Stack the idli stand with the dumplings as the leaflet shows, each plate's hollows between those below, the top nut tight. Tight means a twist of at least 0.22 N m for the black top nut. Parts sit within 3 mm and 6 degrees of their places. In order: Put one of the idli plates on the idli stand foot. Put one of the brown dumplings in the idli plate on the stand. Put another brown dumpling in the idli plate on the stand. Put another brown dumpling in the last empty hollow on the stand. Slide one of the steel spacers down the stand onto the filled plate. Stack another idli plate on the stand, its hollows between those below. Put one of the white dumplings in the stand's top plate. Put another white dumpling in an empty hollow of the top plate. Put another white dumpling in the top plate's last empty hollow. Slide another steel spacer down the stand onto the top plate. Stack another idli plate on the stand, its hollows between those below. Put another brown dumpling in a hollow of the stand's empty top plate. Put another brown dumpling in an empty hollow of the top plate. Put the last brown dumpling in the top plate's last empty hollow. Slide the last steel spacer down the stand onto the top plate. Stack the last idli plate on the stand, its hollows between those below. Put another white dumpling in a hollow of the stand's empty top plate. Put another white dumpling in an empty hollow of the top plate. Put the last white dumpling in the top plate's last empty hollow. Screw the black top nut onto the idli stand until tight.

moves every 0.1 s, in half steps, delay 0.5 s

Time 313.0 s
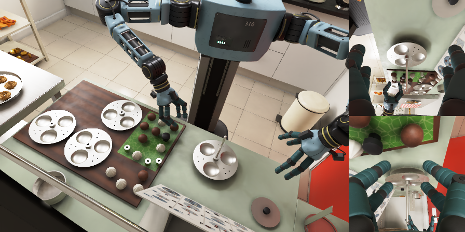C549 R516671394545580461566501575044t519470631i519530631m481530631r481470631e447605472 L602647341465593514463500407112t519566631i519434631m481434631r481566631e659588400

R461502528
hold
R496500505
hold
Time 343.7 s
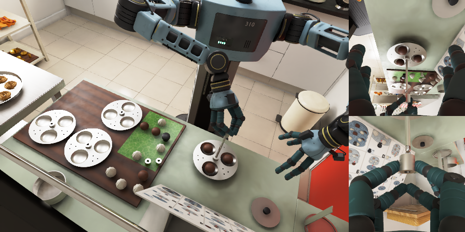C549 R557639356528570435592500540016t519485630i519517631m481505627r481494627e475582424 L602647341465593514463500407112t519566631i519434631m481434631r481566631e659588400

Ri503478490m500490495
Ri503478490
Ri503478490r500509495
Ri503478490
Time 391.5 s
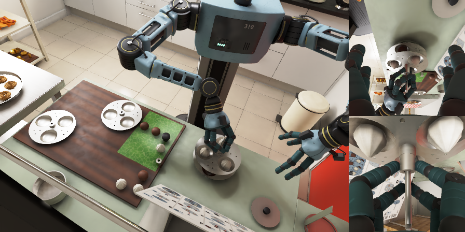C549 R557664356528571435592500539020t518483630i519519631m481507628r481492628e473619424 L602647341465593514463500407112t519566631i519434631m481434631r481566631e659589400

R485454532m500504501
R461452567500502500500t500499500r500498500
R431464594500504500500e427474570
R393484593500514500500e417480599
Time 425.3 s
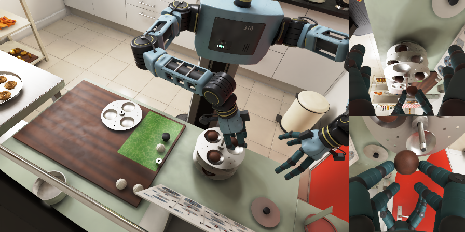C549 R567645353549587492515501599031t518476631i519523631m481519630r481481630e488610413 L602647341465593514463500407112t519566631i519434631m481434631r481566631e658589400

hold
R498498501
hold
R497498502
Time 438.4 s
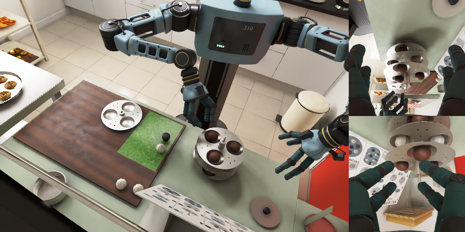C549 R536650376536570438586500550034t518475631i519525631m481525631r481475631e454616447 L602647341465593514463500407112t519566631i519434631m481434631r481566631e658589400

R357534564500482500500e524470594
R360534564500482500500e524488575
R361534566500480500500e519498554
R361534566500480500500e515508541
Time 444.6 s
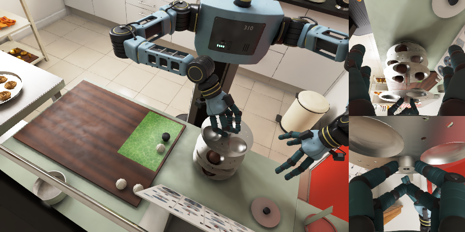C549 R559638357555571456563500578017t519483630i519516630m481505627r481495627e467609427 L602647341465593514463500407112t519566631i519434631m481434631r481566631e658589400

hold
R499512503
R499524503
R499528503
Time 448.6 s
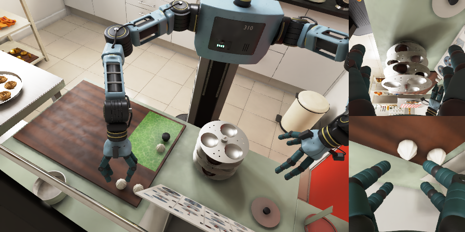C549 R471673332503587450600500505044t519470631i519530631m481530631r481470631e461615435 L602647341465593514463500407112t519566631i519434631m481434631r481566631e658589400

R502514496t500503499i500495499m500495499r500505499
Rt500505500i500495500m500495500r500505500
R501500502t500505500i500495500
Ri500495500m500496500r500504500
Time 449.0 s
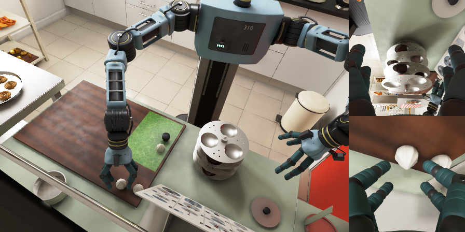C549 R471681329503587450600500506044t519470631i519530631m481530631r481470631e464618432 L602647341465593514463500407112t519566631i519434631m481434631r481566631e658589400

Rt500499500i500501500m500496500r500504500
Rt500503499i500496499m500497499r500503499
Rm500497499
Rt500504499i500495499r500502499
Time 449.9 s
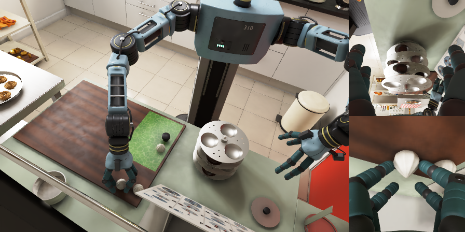C549 R472684327503587450600500505032t519476631i519524631m481520630r481480630e466620430 L602647341465593514463500407112t519566631i519434631m481434631r481566631e658589400

R504470502
R507438503500498500500
R528404506500492500500
R555388511500488500500
R589388515500484500500
R613398518500482500500
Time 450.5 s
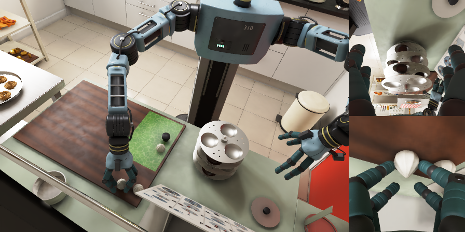C549 R472684327503587450600500505031t519477631i519523631m481519630r481481630e466620430 L602647341465593514463500407112t519566631i519434631m481434631r481566631e658589400

R629410520500480500500
R633414522502480499500e518464476
R634416521502480499500
R633416522502480499500
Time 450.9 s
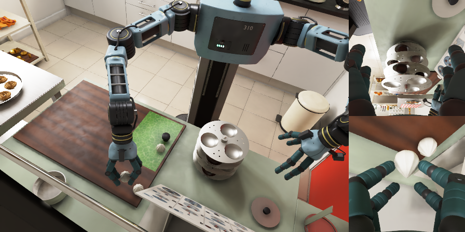C549 R478668328505586450599500510030t519477631i519523631m481519630r481481630e464614432 L602647341465593514463500407112t519566631i519434631m481434631r481566631e659589400

R635416523500478500500
R635416523500480500500
R635420523500480500500
R636426525502480499500
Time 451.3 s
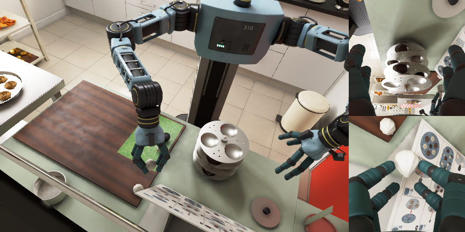C549 R500652332510586451598500521030t519477631i519523631m481519630r481481630e464608430 L602647341465593514463500407112t519566631i519434631m481434631r481566631e658589400

R641440528501480497500
R644458532499480498500
R641494536499480498500e567488463
R631528535500480500500e563500468
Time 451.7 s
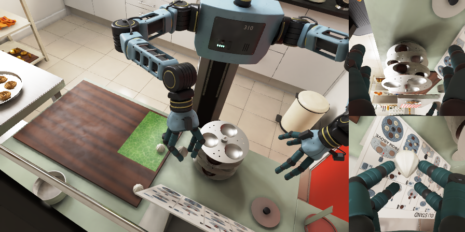C549 R527635336516587453594501534030t519477631i519523631m481519630r481481630e472601423 L602647341465593514463500407112t519566631i519434631m481434631r481566631e658589400

R598570528500482500500
R560598518499484498500
R526594509501488497500
R506574506
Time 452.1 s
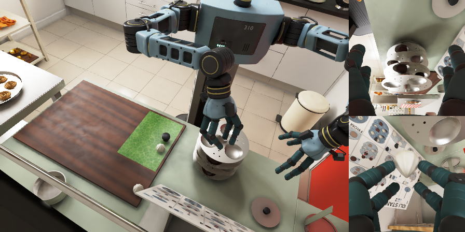C549 R549627340522587455590500544030t519477631i519523631m481519630r481481630e481597417 L602647341465593514463500407112t519566631i519434631m481434631r481566631e658589400

R498540504
R498518504
hold
hold
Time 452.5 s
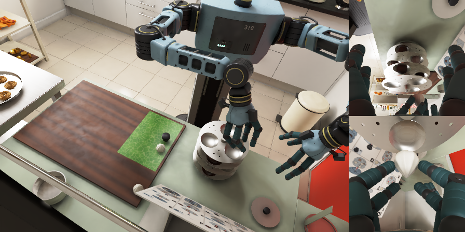C549 R566642345527587458584500554030t519477631i519523631m481519630r481481630e489602412 L602647341465593514463500407112t519566631i519434631m481434631r481566631e658589400

hold
hold
hold
R495498503
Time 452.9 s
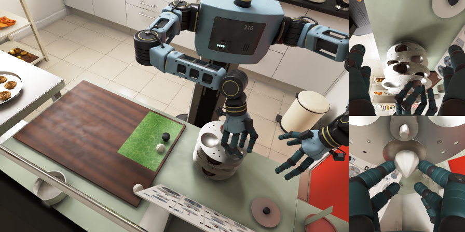C549 R566647345528587458584500555030t519477631i519523631m481519630r481481630e489604413 L602647341465593514463500407112t519566631i519434631m481434631r481566631e659589400

hold
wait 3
R498502501
R498504501t500502500
R497506502t500501500i500499500
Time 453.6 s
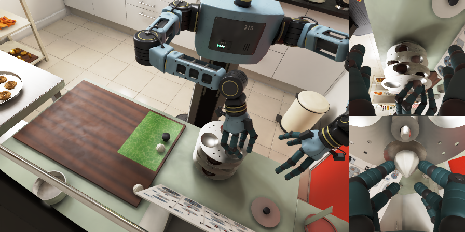C549 R566647345528587458583500555030t519477631i519523631m481519630r481481630e489604413 L602647341465593514463500407112t519566631i519434631m481434631r481566631e659589400

R497506502t500499500i500501500m500501500r500499500
Rt500497500i500504500m500504500r500496500
Rt500496500
Rt500497500m500505500r500495500
Rm500505501r500496501
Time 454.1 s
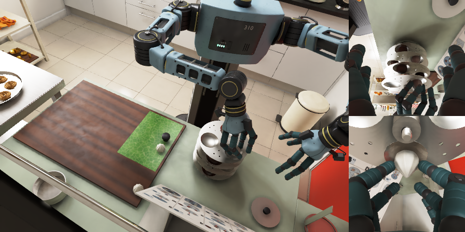C549 R566648345528587458584500555030t519477631i519523631m481519630r481481630e489605413 L602647341465593514463500407112t519566631i519434631m481434631r481566631e659589400

Rr500496501
R498494501t500497500i500503500m500506501r500494501
R491472497
R476450489
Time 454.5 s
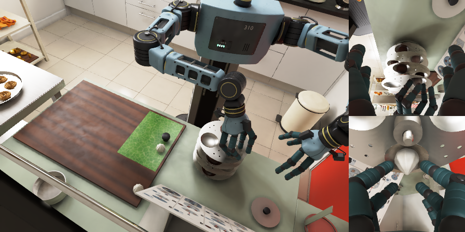C549 R565649345528587458583500555036t519474631i519526631m481522630r481478630e488605413 L602647341465593514463500407112t519566631i519434631m481434631r481566631e659589400

R438446469498506501500
R400458447498512501500
R370480435500516500500
R358500438500518500500
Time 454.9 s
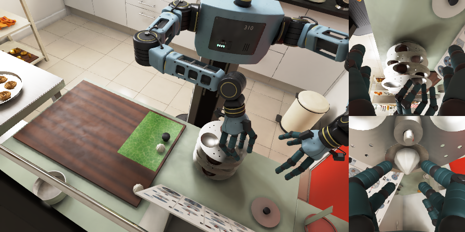C549 R565648344528587459584500555040t519472631i519528631m481527631r481473631e488605413 L602647341465593514463500407112t519566631i519434631m481434631r481566631e659589400

R363534471500518500500
R375566511498518501500
R392584558498518501500
R407588591500518500500
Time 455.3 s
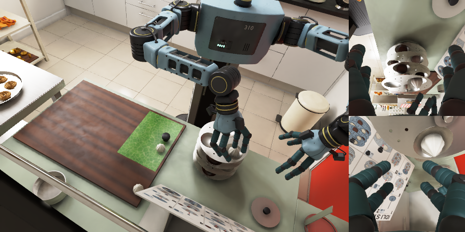C549 R550640336525587457586500550043t519470631i519530631m481529631r481470631e484602415 L602647341465593514463500407112t519566631i519434631m481434631r481566631e659589400

R418584612500518500500e412524595
R425580622501516502500e421514601
R430576626503516501500
R433572624502516499500
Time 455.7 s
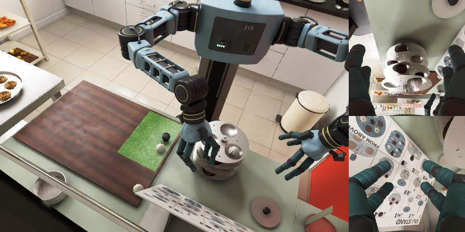C549 R530647333521587455591500542043t519470631i519530631m481529631r481470631e476605420 L602647341465593514463500407112t519566631i519434631m481434631r481566631e659589400

R444558604502514499500
R459544580502510499500
R478526546503506501500
R490512521
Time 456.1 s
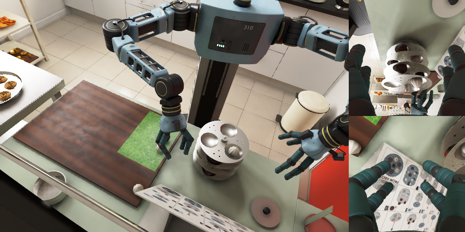C549 R514662352515586451595501532043t519470631i519530631m481530631r481470631e459610436 L602647341465593514463500407112t519566631i519434631m481434631r481566631e659589400

hold
hold
hold
hold
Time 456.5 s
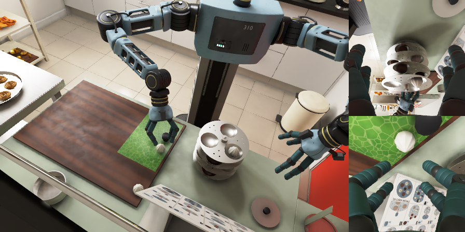C549 R504672369512586450597500524043t519470631i519530631m481530631r481470631e451612454 L602646341465593514463500407112t519566631i519434631m481434631r481566631e658589400

hold
R504498502
R506500501
hold
hold
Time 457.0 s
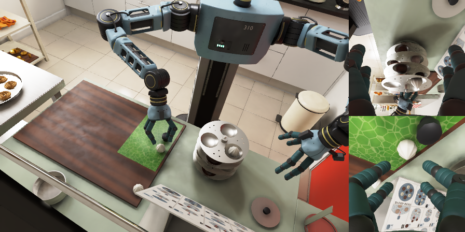C549 R504673371511587451597500523043t519470631i519530631m481530631r481470631e450612456 L602647341465593514463500407112t519566631i519434631m481434631r481566631e658589400

R501498502
hold
hold
R502514496
R502530489
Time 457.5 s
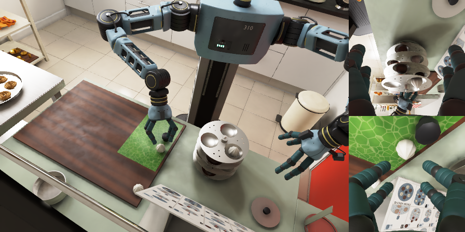C549 R504673371511587451597500523043t519470631i519530631m481530631r481470631e450612456 L602647341465593514463500407112t519566631i519434631m481434631r481566631e658589400

R503544483
R503548483
R503540486
R503530491t500505500i500494500m500494500r500506500
R502516496t500501500i500498500m500498500r500502500
R502508499t500503500i500495499m500495499r500504499
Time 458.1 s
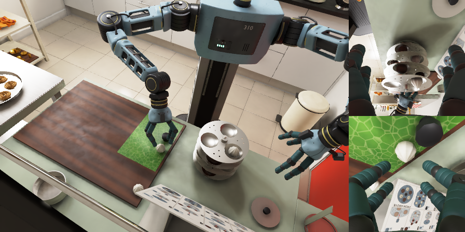C549 R504676369512587451597500523043t519470631i519530631m481530631r481470631e450613455 L602647341465593514463500407112t519566631i519434631m481434631r481566631e658589400

Rt500504500i500495500m500495500r500505500
R500500500m500495500
Rt500504500i500496500m500496500
R501500502t500499500i500501500m500496500r500504500
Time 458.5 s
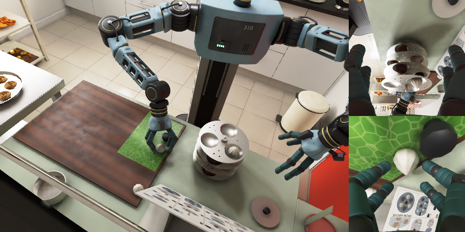C549 R505683366512587451597500523040t519472631i519528631m481528631r481472631e452616451 L602647341465593514463500407112t519566631i519434631m481434631r481566631e658589400

Rt500502499i500495499m500497499r500503499
R501494502m500497499
R501470502t500503499r500502499
R506438501t500503500
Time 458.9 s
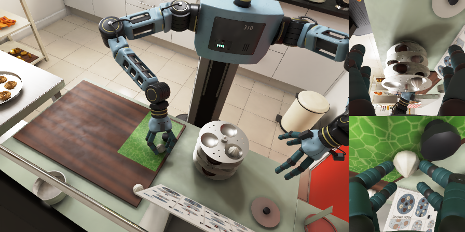C549 R505684366512587451597500523033t519475631i519524631m481523631r481477631e452616451 L602647341465593514463500407112t519566631i519434631m481434631r481566631e658589400

R522408500500496500500e498468494
R543392496500492500500
R564392491500490500500
R583400488500488500500
R595406487500488500500
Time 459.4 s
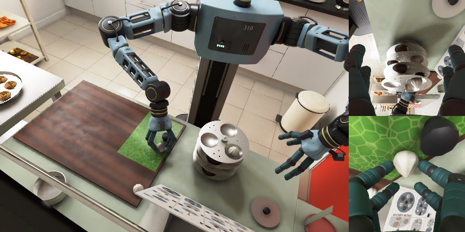C549 R505680366512587451597500523032t519476630i519523631m481519630r481481630e452615451 L602647341465593514463500407112t519566631i519434631m481434631r481566631e658589400

R599410487500488500500
R602412487500490500500
R601420486500490500500
R599446475500490500500e561472429
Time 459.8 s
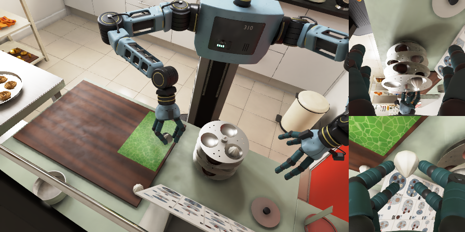C549 R513663365514586452596500527031t519476631i519523631m481519630r481481630e453610449 L602647341465593514463500407112t519566631i519434631m481434631r481566631e658589400

R592478465499488498500
R568512465
R537528473
R514528486
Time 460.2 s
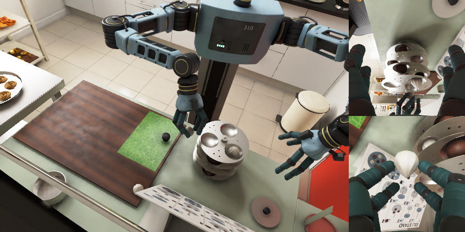C549 R533646362517587453594500535031t519476631i519523631m481519630r481481630e462605433 L602647341465593514463500407112t519566631i519434631m481434631r481566631e658589400

hold
hold
hold
hold
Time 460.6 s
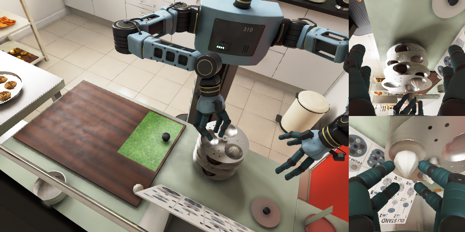C549 R546644356519587454592500539031t519476631i519523631m481519630r481481630e470603425 L602647341465593514463500407112t519566631i519434631m481434631r481566631e658590401

hold
hold
R497500502
hold
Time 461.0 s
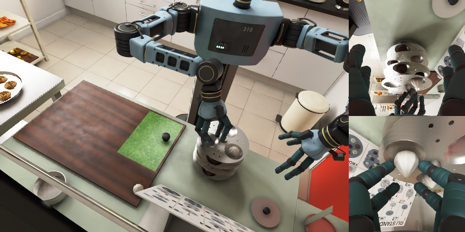C549 R546647355520586454592500539031t519476631i519523631m481519630r481481630e472605423 L602647341465593514463500407112t519566631i519434631m481434631r481566631e658590401

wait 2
R498500501
R498502501m500499500r500501500
R498504501t500501500i500499500
R498504501t500499500i500501500m500501500r500499500
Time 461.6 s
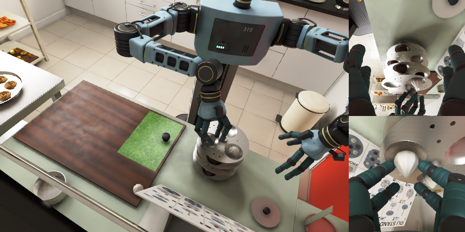C549 R546647355520586454592500539031t519476631i519523631m481519630r481481630e472605423 L602647341465593514463500407112t519566631i519434631m481434631r481566631e658590401

Rt500496500i500503500m500504500r500496500
Rt500496500i500504500m500505500r500495500
Rm500506500r500495500
Rt500499500m500505501r500495501
Rm500504501r500496501
R498494501t500498500i500503500m500506501r500494501
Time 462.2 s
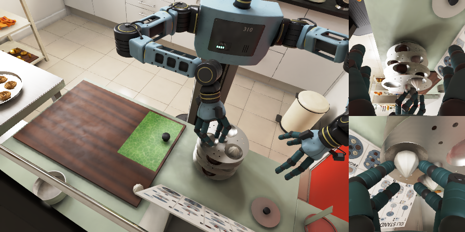C549 R546648355520586454592500539032t519476631i519524631m481519630r481481630e471605423 L602647341465593514463500407112t519566631i519434631m481434631r481566631e658590400

R498472497
R493448483
R476446446
R452458410498498501500
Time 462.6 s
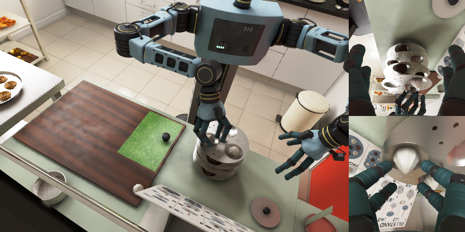C549 R546648355520586454592500539039t519472631i519527631m481525630r481475630e471605423 L602647341465593514463500407112t519566631i519434631m481434631r481566631e658590400

R413486409494496499500
R377506431489492495500
R349520461486492493500
R338524480484490494500
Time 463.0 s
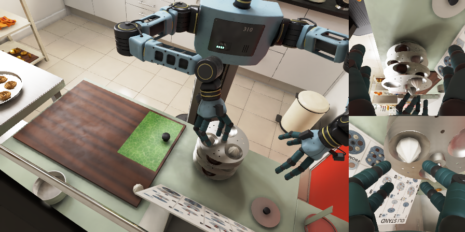C549 R545643353520586454592500539043t519471631i519529631m481529631r481471631e472604423 L602647341465593514463500407112t519566631i519434631m481434631r481566631e658590400

R338524488484490494500
R342528490484490494500e453522560
R348542488486492493500e466524549 Le493500497
R361562489486492493500
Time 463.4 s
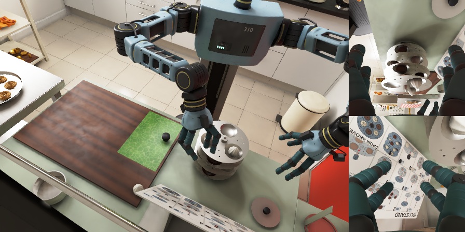C549 R529641337523585452590500543043t519470631i519530631m481530631r481470631e471604423 L602647340465592514463500407112t519566631i519434631m481434631r481566631e658590400

R395596493486492493500
R433616497487492494500
R467616501489492495500
R489594502491494497500
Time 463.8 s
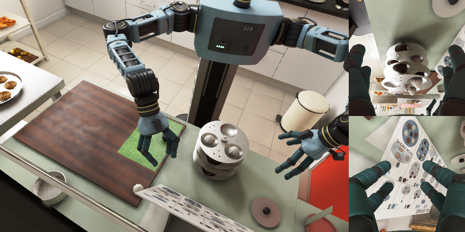C549 R501645334530579447587500549043t519470631i519530631m481530631r481470631e460610435 L602646341465593514463500407112t519566631i519434631m481434631r481566631e658590401

R501556504
hold
hold
hold
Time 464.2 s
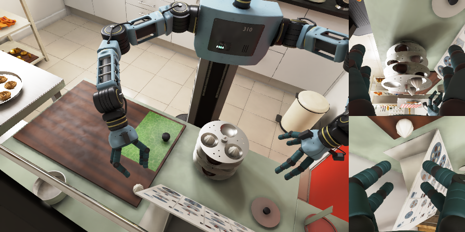C549 R483662333537573443585499553043t519470631i519530631m481530631r481470631e457617441 L602647341465593514463500407112t519566631i519434631m481434631r481566631e658590401

R503498501
R504502499
R511514491
R518528481
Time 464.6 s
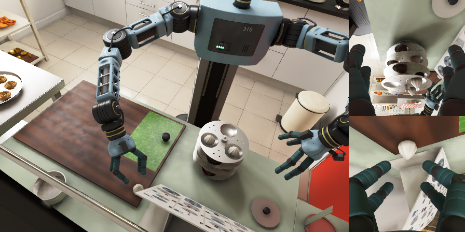C549 R482672333539571441583500555043t519470631i519530631m481530631r481470631e458622442 L602647341465593514463500407112t519566631i519434631m481434631r481566631e658590401

R525542469
R526548466
R523542473
R518530481t500506500i500494500m500494500r500506500
R511516491t500502500i500497500m500497500r500502500
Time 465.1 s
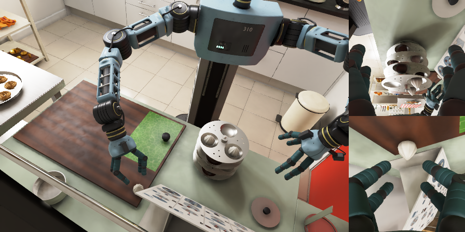C549 R482673332539571441583500555043t519470631i519530631m481530631r481470631e458622441 L602647341465593514463500407112t519566631i519434631m481434631r481566631e658590401

R507506496t500503499i500495499m500495499r500505499
R503502501t500505500i500495500m500495500r500505500
Rt500505500i500495500m500495500
Ri500496500m500496500
